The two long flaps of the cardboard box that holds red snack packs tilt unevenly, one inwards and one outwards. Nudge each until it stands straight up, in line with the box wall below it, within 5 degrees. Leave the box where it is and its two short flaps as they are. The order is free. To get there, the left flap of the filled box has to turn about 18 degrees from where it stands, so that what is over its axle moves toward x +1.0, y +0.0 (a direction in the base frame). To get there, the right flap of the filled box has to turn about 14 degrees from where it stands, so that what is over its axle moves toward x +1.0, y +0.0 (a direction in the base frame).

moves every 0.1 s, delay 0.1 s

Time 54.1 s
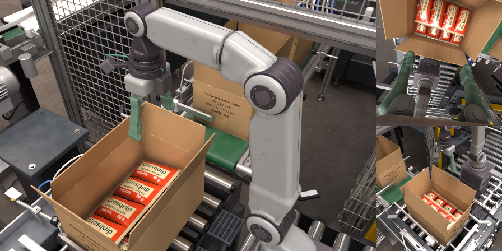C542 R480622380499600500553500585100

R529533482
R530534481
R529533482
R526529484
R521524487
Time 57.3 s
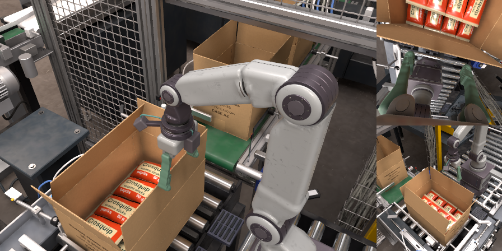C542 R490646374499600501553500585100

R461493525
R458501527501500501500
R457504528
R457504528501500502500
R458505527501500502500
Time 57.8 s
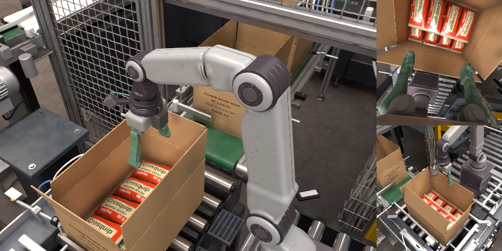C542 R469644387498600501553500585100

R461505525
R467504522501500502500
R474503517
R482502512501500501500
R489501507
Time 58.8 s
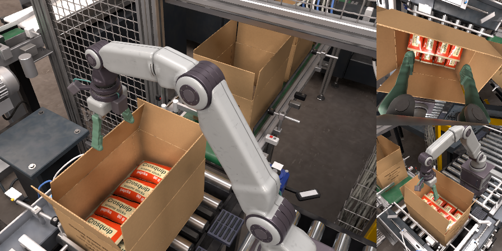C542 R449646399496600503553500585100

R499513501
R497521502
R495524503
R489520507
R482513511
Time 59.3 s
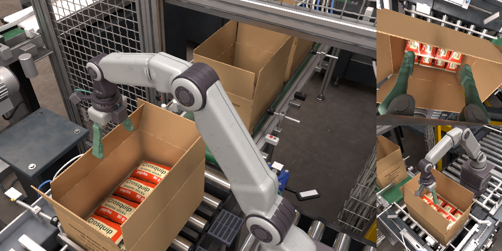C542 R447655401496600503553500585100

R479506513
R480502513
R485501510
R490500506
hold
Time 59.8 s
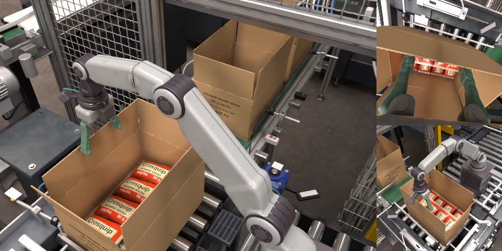C542 R438657407496600502553500585100

R498500501
hold
hold
R501494499
R503486498
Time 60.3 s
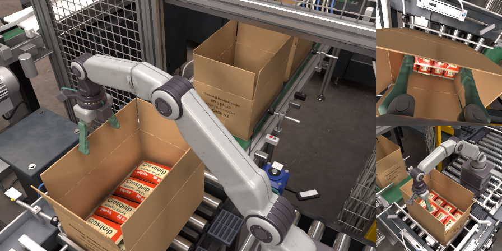C542 R437656407496600503553500585100

R505473497
R508463496
R513457492
R517458489
R518465488
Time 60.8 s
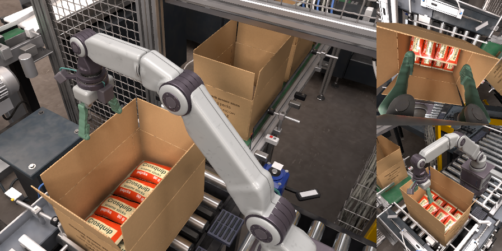C542 R443637403495600503553500585100

R516473490
R512482492
R507490495
R503496498
hold
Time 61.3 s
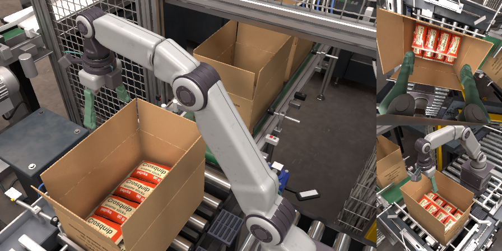C542 R449628400496600503553500585100

hold
R500500500
hold
hold
hold
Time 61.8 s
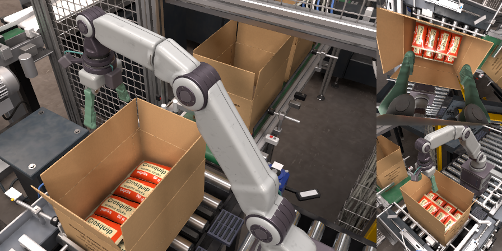C542 R449628400496600503553500585100

hold
hold
hold
hold
hold
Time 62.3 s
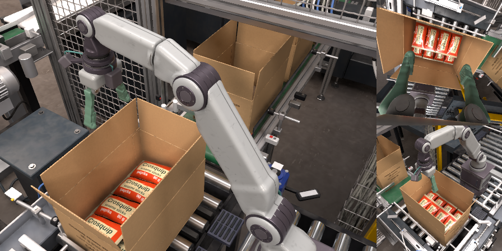C542 R449628400496600503553500585100

done
